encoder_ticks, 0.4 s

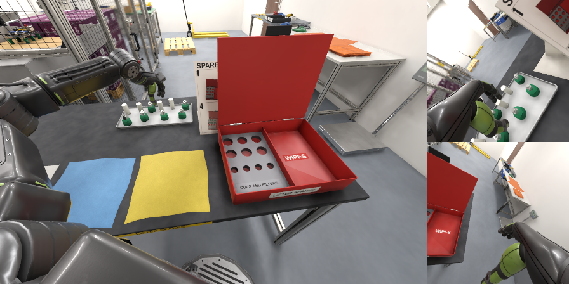R joints -12 132 41 78 119 -81 17, 455 -364 434, 0 0 -100, 100 0 0, 96, tips 15 -12 123, 21 106 124, 4 106 125, -13 107 122, -28 104 102. L joints 106 67 -104 83 71 -55 27, 588 468 130, 9 15 -99, -99 -10 -10, 45, tips 15 -17 125, 24 -77 126, 6 -77 125, -10 -40 66, -21 -39 60. Torso joints 364. Base. Head 20 46. Camera 98 28 484, 65 24 -72, 34 -94 0
1911,3549,2520,2939,3401,1122,2238,96,15,-12,123,21,106,124,4,106,125,-13,107,122,-28,104,102,3249,2811,869,2997,2852,1423,2353,45,15,-17,125,24,-77,126,6,-77,125,-10,-40,66,-21,-39,60,364,0,0,2048,2275,2570

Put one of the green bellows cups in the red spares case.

1912,3548,2519,2941,3401,1121,2239,96,15,-12,123,21,106,124,4,106,125,-13,107,122,-28,104,102,3249,2787,849,2953,2868,1453,2340,45,15,-16,125,24,-77,126,6,-76,125,-10,-40,66,-21,-39,60,365,0,0,2048,2274,2570
